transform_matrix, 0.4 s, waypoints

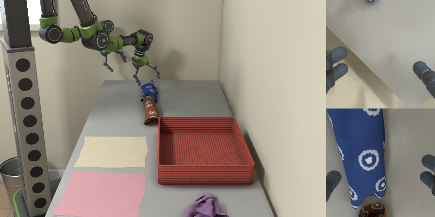R 547 -35 900, 35 -17 -92, 85 -36 39, 100, tips 0 -59 145, 12 58 146, -12 58 147. L 469 236 925, 47 -24 -85, -88 -7 -47, 82, tips 0 50 146, 12 -49 147, -12 -49 147. Base. Camera -360 -2001 1587, 42 83 -37, 89 -45 0
right matrix: 0.400 0.846 0.352 0.547 0.916 -0.364 -0.167 -0.035 -0.013 0.390 -0.921 0.900; gripper: 0.100; thumb: 0.000 -0.059 0.145; index: 0.012 0.058 0.146; middle: -0.012 0.058 0.147
left matrix: -0.051 -0.881 0.470 0.469 -0.969 -0.071 -0.238 0.236 0.243 -0.467 -0.850 0.925; gripper: 0.082; thumb: 0.000 0.050 0.146; index: 0.012 -0.049 0.147; middle: -0.012 -0.049 0.147
base: 0.000 0.000 0.000

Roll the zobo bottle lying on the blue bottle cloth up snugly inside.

right matrix: 0.400 0.871 0.287 0.527 0.917 -0.380 -0.124 -0.027 0.001 0.312 -0.950 0.860; index: 0.012 0.057 0.147; middle: -0.012 0.058 0.146
left matrix: -0.051 -0.881 0.470 0.469 -0.969 -0.071 -0.239 0.236 0.244 -0.467 -0.850 0.925
